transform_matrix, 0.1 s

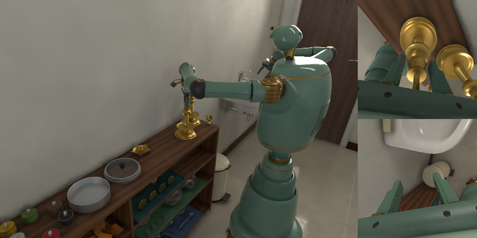R 357 -482 1076, 50 -2 -86, -81 -37 -46, 56. L 538 225 1018, -2 0 -100, 72 -69 -2, 43. Base. Camera -288 1341 1621, 55 -70 -45, -78 -63 2
right matrix: 0.309 -0.806 0.505 0.357 -0.929 -0.369 -0.020 -0.482 0.202 -0.463 -0.863 1.076; gripper: 0.056
left matrix: 0.695 0.719 -0.021 0.538 0.719 -0.695 0.003 0.225 -0.012 -0.017 -1.000 1.018; gripper: 0.043
base: 0.000 0.000 0.000

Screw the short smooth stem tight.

left matrix: 0.259 0.966 -0.022 0.539 0.966 -0.259 0.001 0.225 -0.005 -0.022 -1.000 1.017
